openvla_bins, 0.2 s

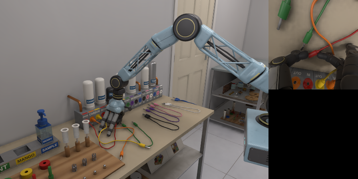R -117 216 1239, -12 94 32, -46 23 -86, 25, tips 0 -26 157, 30 110 168, 0 21 159, -30 104 172. Base. Camera 1415, 0 -95 -33

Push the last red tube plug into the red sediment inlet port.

128 125 127 128 128 128 16 128 128 128 128 128 128 128 128 128 128 129 127 128 128 128
